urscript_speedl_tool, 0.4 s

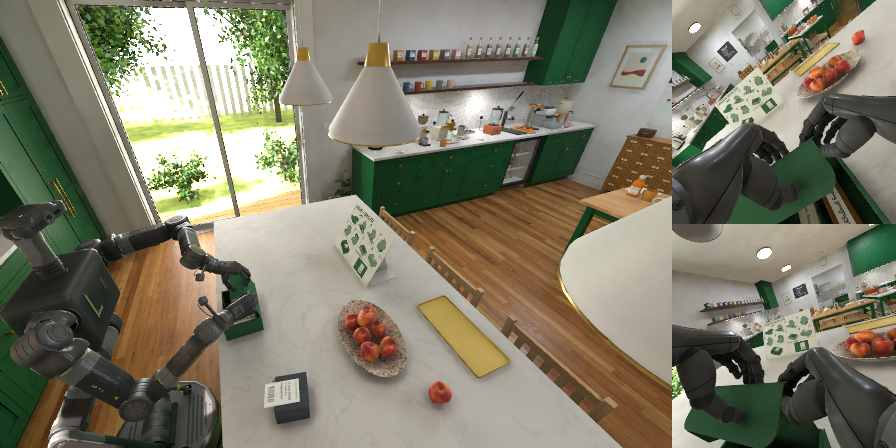R -377 843 821, -13 43 89, 92 -28 27, 0, tips 13 39 123, 22 53 125, 6 54 124, -13 54 121, -27 52 109. L -413 825 856, 15 99 4, -93 15 -34, 36, tips 17 -21 124, 21 -71 125, 4 -72 124, -12 -77 122, -27 -79 109. Base. Camera 1042, -1 53 85, 100 1 0

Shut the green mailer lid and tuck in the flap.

speedl(in_tool([-0.002, -0.049, -0.001, -0.14, 0.02, -0.23]), a=5) # right
rq_move(255) # right
set_thumb([0.000, 0.000, 0.000]) # right
set_index([0.000, 0.000, 0.000]) # right
set_middle([0.000, 0.000, 0.000]) # right
set_ring([0.000, 0.000, 0.000]) # right
set_little([0.000, 0.000, 0.000]) # right
speedl(in_tool([-0.005, 0.053, 0.030, 0.00, 0.00, 0.00]), a=5) # left
rq_move(131) # left
set_thumb([-0.004, 0.022, 0.004]) # left
set_index([0.000, -0.015, 0.001]) # left
set_middle([0.000, -0.007, 0.002]) # left
set_ring([0.000, 0.000, 0.000]) # left
set_little([0.000, 0.000, 0.000]) # left
set_base([0.000, 0.000, 0.000])
